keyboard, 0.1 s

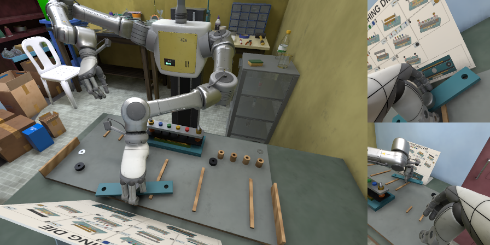R -327 365 644, 33 94 -9, -11 -6 -99, 30, tips 15 28 134, 26 73 135, 7 74 136, -11 43 71. L -139 486 286, 0 100 0, -5 0 100, 49, tips 13 -18 135, 25 -84 135, 7 -83 135, -11 -43 71. Base. Camera 517, 1 63 78, 100 -2 0

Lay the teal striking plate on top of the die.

L> x13 thumb 0 -1 0 index 0 1 0
